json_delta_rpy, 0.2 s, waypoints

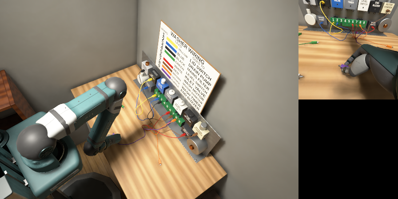R 379 67 17, 30 49 -82, 85 -52 0, 2, tips 16 33 124, 16 56 126, 7 44 65. Base. Camera 110 -425 1134, 44 40 -80, 73 -68 7

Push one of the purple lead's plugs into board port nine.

{"arm": {"position": {"x": 0.3, "y": -0.7, "z": -1.7}, "rotation": {"roll": 6.6, "pitch": -4.3, "yaw": -5.8}, "grip": 0.00, "thumb": {"thumb_x": 0.8, "thumb_y": 5.4, "thumb_z": -1.4}, "index": {"index_x": 1.2, "index_y": -5.3, "index_z": -1.1}, "middle": {"middle_x": 0.0, "middle_y": -0.2, "middle_z": -0.6}}, "base": {"forward": -0.1, "left": 0.0, "turn_left": 0.0}}
